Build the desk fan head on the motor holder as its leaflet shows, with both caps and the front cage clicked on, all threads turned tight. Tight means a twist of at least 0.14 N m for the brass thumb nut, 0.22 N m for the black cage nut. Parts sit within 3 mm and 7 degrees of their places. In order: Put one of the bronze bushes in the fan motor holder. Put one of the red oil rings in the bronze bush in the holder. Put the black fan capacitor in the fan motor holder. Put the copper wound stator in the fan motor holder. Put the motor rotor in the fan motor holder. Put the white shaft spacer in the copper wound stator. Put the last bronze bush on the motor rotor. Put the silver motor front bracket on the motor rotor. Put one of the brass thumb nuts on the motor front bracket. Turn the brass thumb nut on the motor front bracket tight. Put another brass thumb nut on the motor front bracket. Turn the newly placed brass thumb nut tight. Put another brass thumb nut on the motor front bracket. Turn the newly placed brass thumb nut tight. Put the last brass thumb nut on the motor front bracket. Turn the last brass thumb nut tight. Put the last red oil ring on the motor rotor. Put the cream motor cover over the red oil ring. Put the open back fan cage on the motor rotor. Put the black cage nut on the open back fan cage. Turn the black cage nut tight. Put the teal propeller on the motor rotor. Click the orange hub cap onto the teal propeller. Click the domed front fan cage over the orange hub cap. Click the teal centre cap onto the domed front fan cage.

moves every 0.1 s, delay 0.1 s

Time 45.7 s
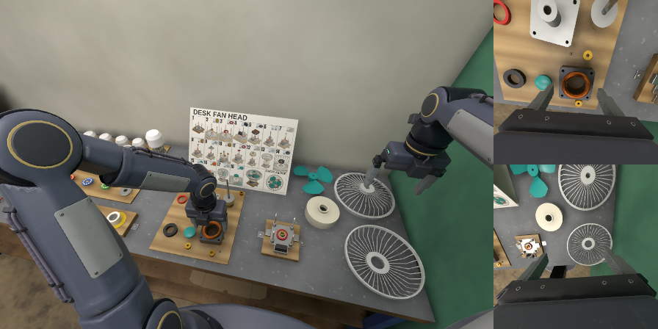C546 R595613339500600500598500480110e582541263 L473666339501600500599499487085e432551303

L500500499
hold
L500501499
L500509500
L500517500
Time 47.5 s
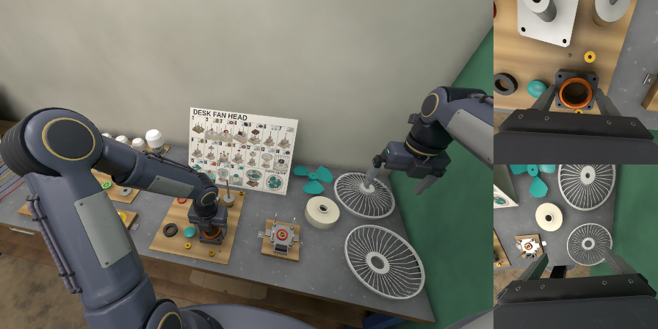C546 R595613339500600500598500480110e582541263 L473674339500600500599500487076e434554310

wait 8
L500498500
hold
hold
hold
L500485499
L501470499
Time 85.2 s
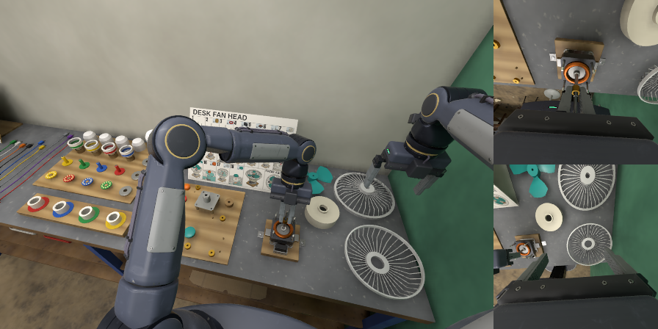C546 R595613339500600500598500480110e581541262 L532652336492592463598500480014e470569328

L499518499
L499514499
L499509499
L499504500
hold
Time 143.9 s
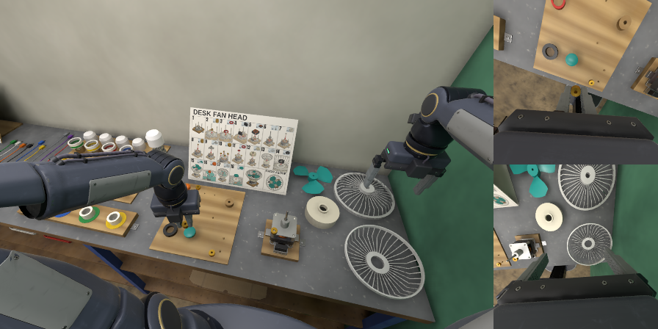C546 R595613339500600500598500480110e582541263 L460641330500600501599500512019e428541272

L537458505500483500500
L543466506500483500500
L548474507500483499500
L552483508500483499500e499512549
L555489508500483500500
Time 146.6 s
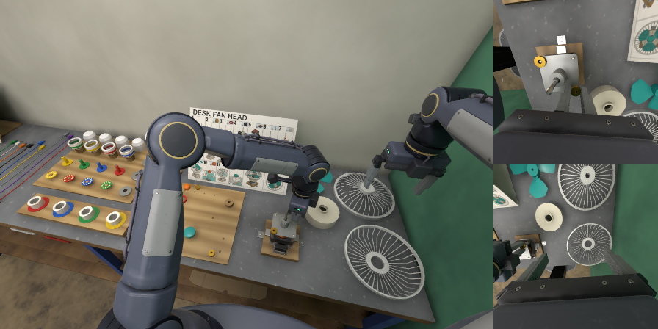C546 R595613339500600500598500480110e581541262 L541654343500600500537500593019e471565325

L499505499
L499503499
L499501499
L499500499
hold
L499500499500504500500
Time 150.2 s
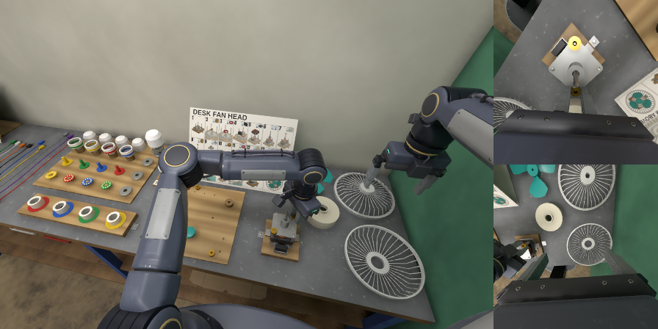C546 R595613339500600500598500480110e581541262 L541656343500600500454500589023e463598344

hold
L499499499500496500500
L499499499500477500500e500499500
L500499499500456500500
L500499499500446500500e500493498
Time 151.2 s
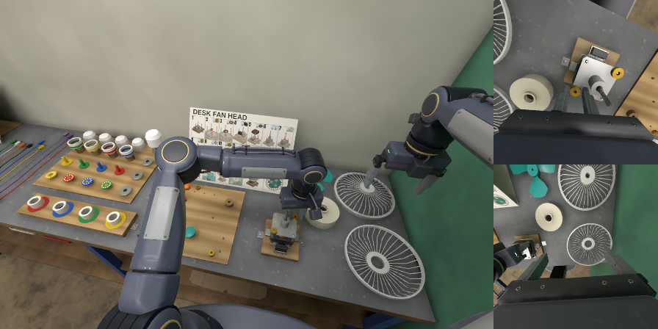C546 R595613339500600500598500480110e581541262 L541656343500600500401500484025e463593342

L499500499500442500500e501491497
L499499499500444500500
L499499499500442500500e501490496
L500499499500443500500
L499499500500443500500e502490495
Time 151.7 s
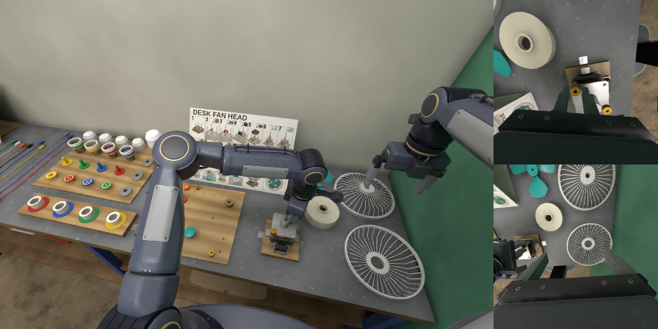C546 R595613339500600500598500480110e581541262 L541656342500600500465500406025e463587340

L499499499500443500500
L499499499500444500500e502488494
L500499499500443500500
L499500499500443500500e503489494
L499499499500444500500
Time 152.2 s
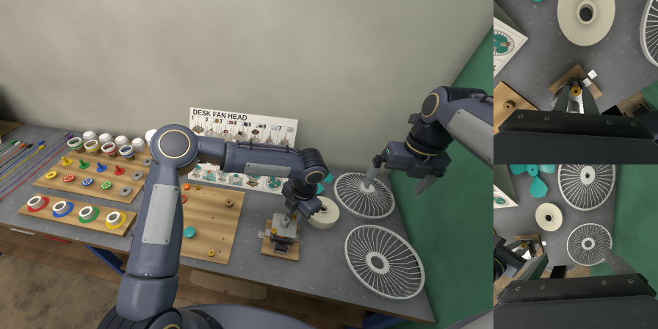C546 R595613339500600500598500480110e581541262 L541656343500600500564500423025e465580336

L499499500500444500500e503488493
L500499499501443500500
L499499499501443500500e504488492
L499499499500443499500
L499499500500443499500
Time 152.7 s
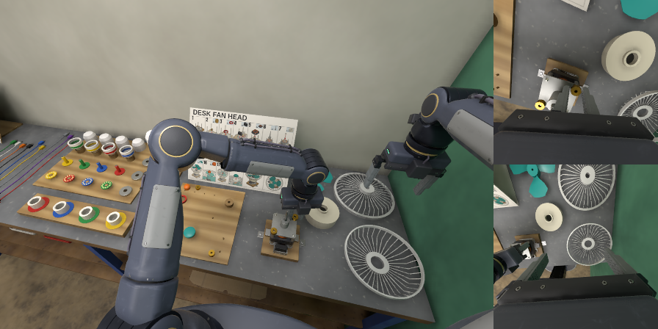C546 R595614339500600500598500480110e581541262 L541656343500600500599500516025e467573332

L499499499500443500500e506488490
L499499499500444500500
L499499499500447500500
L499499499500467500500
L500499500500487500500
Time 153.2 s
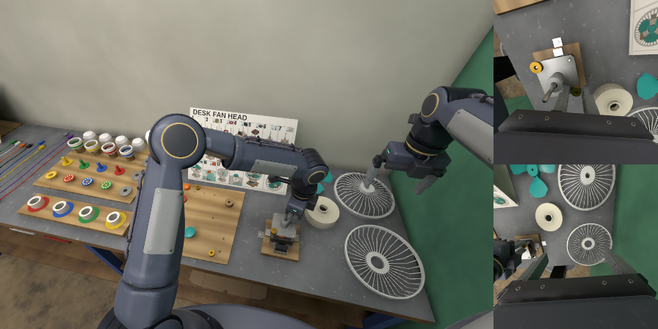C546 R595613339500600500598500480110e581541262 L541656343500600500541500591025e470566326

L499500499500498500500
L499500499500500500475
Le498503503
hold
hold
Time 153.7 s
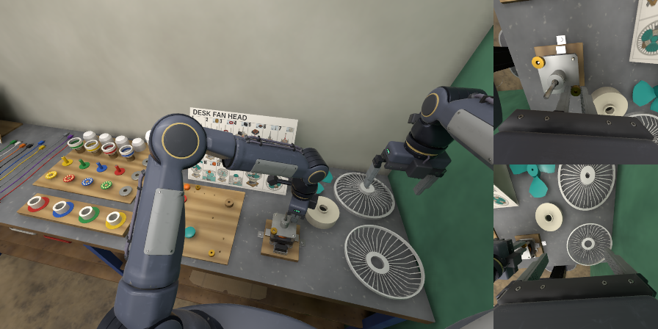C546 R595613339500600500598500480110e581541262 L541656343500600500537500593019e471566326

hold
hold
L499499499500523500500
L499499499500547500500
L499499499500557500500e492514512
L499499499500556500500
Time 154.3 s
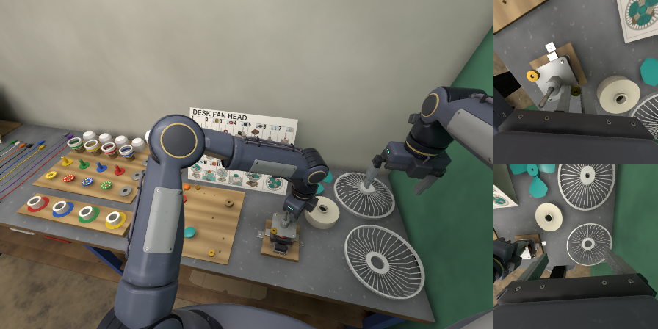C546 R595613339500600500598500480110e581541262 L541656343500600500573500569018e470568328

L499499499500556500500
L499499499500558500500e493514511
L499499499500556500500
L499499499500557500500
L499499499500556500500e495515509
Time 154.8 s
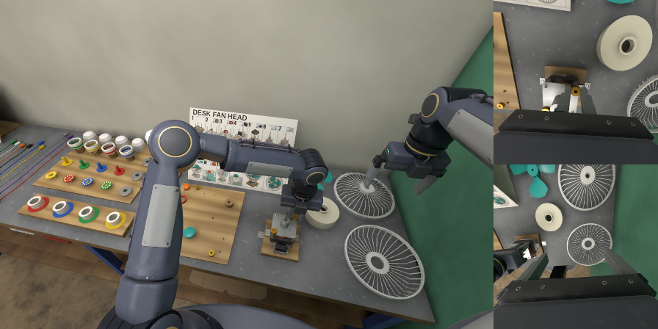C546 R595613339500600500598500480110e581541262 L541656343500600500596500472018e466575333

L499499499499556500500
L498499499499556500500
L498499499500558500500e496515508
L498499499500558500500
L498499499500557500500
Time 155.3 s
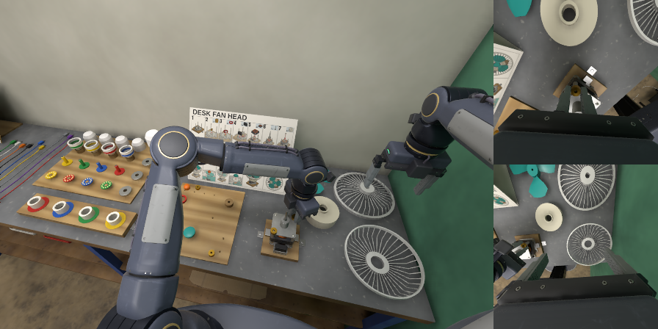C546 R595613339500600500598500480110e581541262 L541656343500600500525500403018e464582337

L498500499500557500500e498514507
L498499499500556500500
L499499499500557500500e499514506
L499500499500558500500
L499499499500556500500e499512504
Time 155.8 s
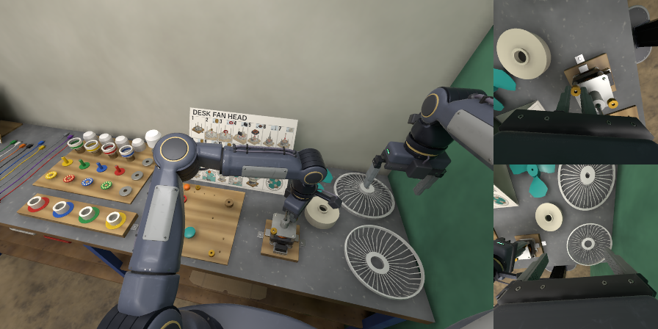C546 R595614339500600500598500480110e581541262 L541656343500600500429500430018e463589341

L499499499500557500500
L499499499500557500500e499513504
L499500499500557500500
L499499499500556500500e500512504
L499499499500557500500
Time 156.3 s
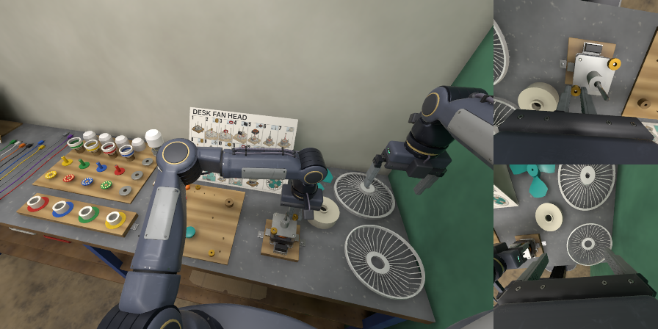C546 R595613339500600500598500480110e581541262 L541656343500600500404500527018e463594342

L499499499500556500500e500510503
L499500499500554500510
L499499499500534500507
L499499499500512500500
hold
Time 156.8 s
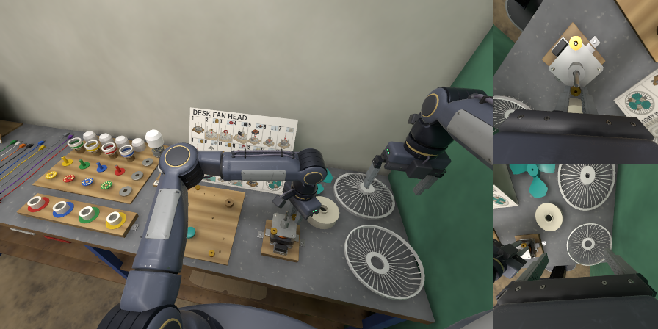C546 R595614339500600500598500480110e581541262 L541656343500600500454500589027e463599344

L499500499500496500500
L499500499500477500500e499500500
L499499499500456500500
L499499499500445500500e500493498
L500499499500443500500
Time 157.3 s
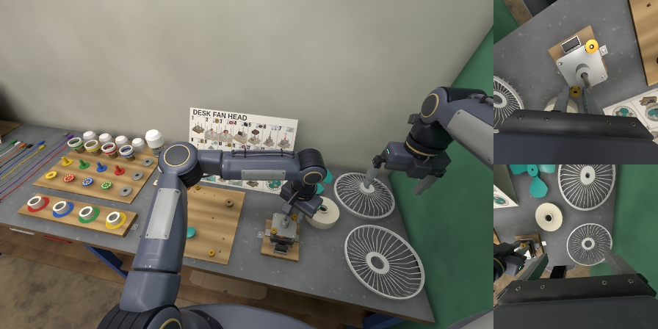C546 R595614339500600500598500480110e581541262 L541656343500600500421500562025e463598343

L499500499500443500500e500491497
L499499499501444500500
L499499499501443500500e501491497
L500498499500443500500
L499500500500443500500
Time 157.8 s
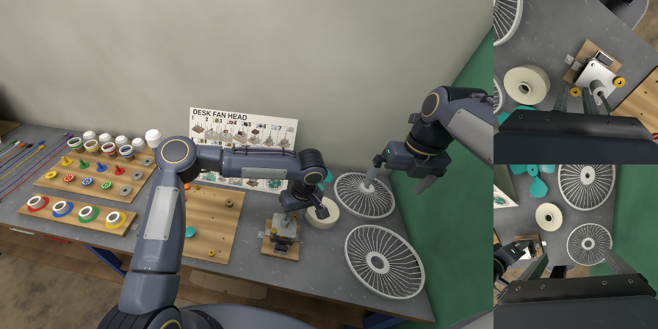C546 R595613339500600500598500480110e581541262 L541656342500600500407500463025e463592342

L499499500500443500500e501490496
L499499499500443500500
L500499499500443499500e501490496
L500499499500443500500
L499500499500442500500e502489495
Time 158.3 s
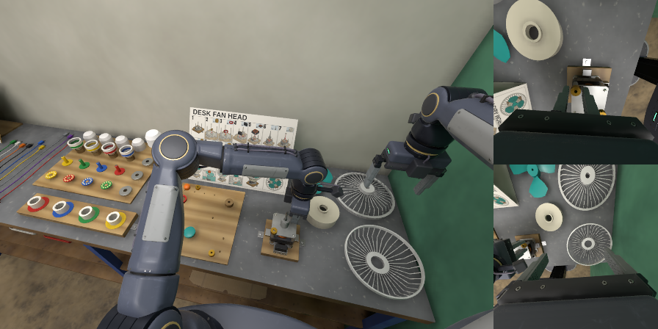C546 R595613339500600500598500480110e581541262 L541656343500600500485500401025e463586339

L499499499500443500500
L499499499500444500500e502488494
L499499499500444500500
L499499499500444500500e503489493
L499499499500444500500
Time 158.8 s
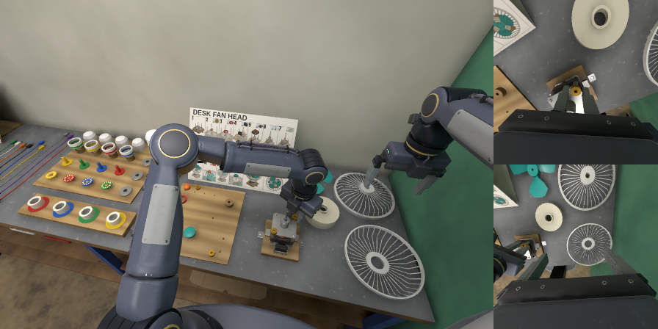C546 R595613339500600500598500480110e581541262 L541656342500600500579500438025e465579336

L500499500500444500500
L500499499500443500500e504488493
L499499499500444500500
L499500499501444500500
L499499499501443500500e505488490
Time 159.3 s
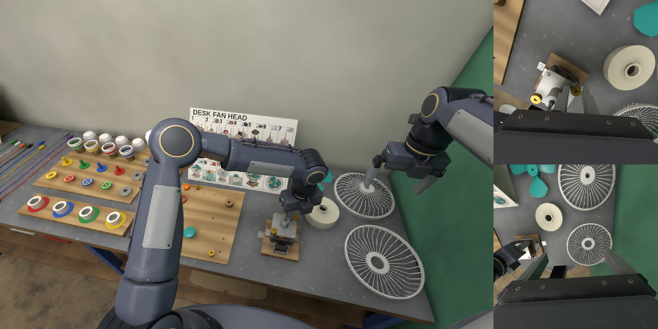C546 R595614339500600500598500480110e581541262 L541656343500600500593501536025e468573332

L499499499500443499500
L499499500500446499500
L499499499500466500500
hold
hold
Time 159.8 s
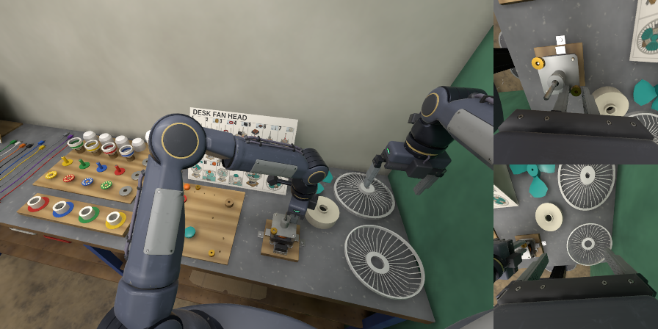C546 R595613339500600500598500480110e581541263 L541656343500600500537500593025e471566326

L499499499500500500475
hold
hold
hold
hold
hold
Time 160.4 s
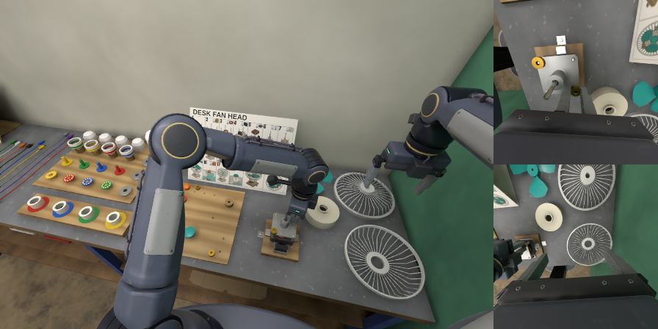C546 R595613339500600500598500480110e581541262 L541656343500600500536500593018e471566326

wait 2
L499500499500524500500e496508508
L499500499500547500500
L499500499500556500500e493514512
L499500498500556500500
L499500498500557500500e493515511
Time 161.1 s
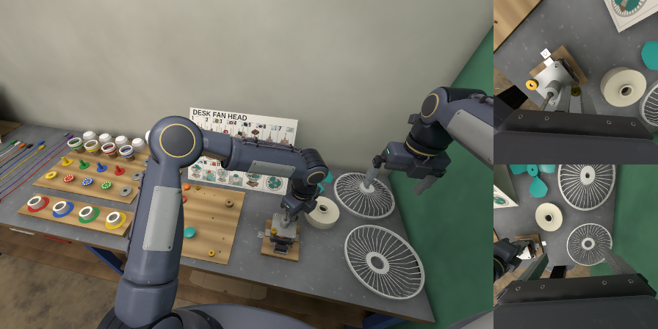C546 R595614339500600500598500480110e581541262 L541656343500600500585500553018e469570329

L499500498500557500500
L499500498499556500500
L499500498499557500500e495516510
L498500498500557500500
L498500498500557500500e496516510
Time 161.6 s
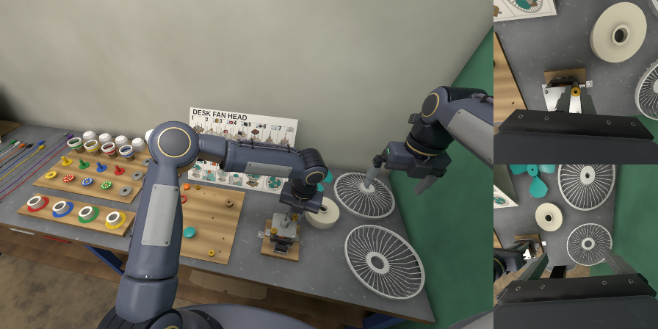C546 R595613339500600500598500480110e581541262 L541656343500600500588500453018e466576334

L498500498500557501500
L498500498500556501500e498515508
L498500498500556501500
L498500499500557501500e498515507
L498500499500558501500
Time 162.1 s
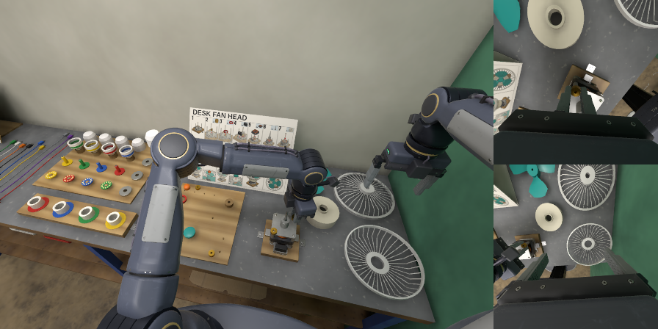C546 R595614339500600500598500480110e581541262 L541656343501600500504500400018e464584338

L498500499500557501500e499514506
L498500499500557501500
L498500499500557500500e499514505
L498500499500556500500
L498500500500556500500e499512504
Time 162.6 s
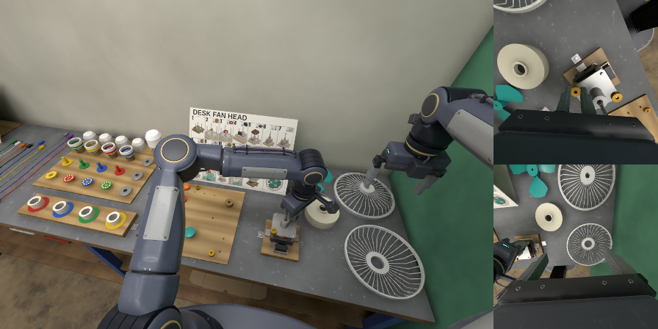C546 R595613339500600500598500480110e581541262 L541656342500600500415500447018e463590341

L498500500500557500500
L498500500500557500500e500513504
L499500500500557500500
L499500500500557500500e501513504
L499500500500556500500
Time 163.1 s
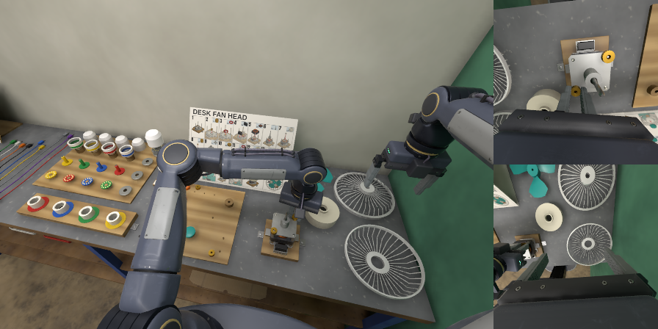C546 R595613339500600500598500480110e581541262 L541656343500600500411500546018e463596343

L499500500500553500510e500508502
L499500499500533500507
L499500499500514500500
hold
L499499499500496500500
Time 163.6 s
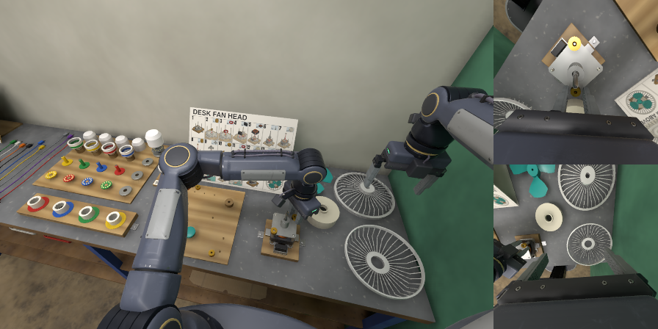C546 R595613339500600500598500480110e581541262 L541656343500600500455500589025e463599344

L500499499501476500500e500499500
L500499499501455500500
L499499499500445500500e500493498
L499499499500443499500
L499499499500443500500e500493498
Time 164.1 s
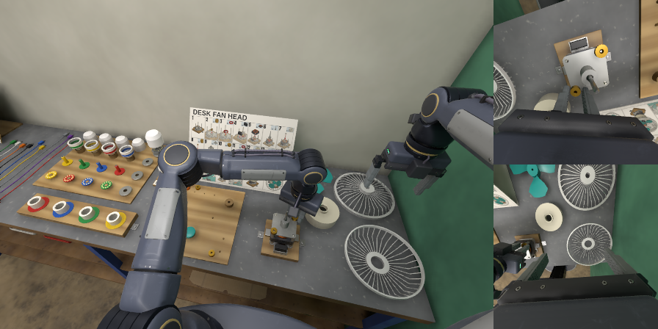C546 R595613339500600500598500480110e581541262 L541656343500600500410500544025e463597343

L499499499500443500500
L500500499500443500500
L500499500500444500500e501489496
L499499500500444500500
L499499499500444500500e500491497
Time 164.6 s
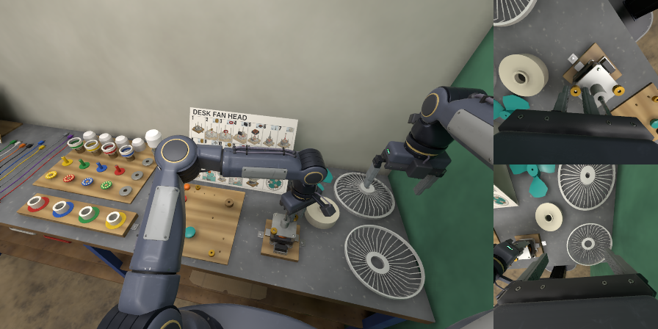C546 R595613339500600500598500480110e581541262 L541656343500600500417500445025e463591341

L499499499500443500500
L499499499500443500500e502490496
L499499499500443500500
L499499499500443500500e502489495
L500499499500443500500
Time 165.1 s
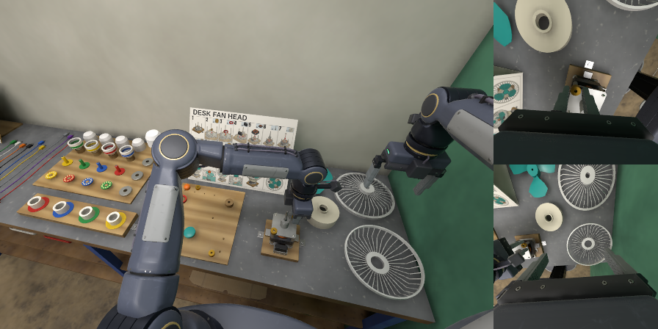C546 R595614339500600500598500480110e581541262 L541656343500600500506500400025e463585339

L500499499500443500500
L499500499500444500500e503489494
L499499499500443500500
L499499499500444500500e503489493
L499499500501444500500
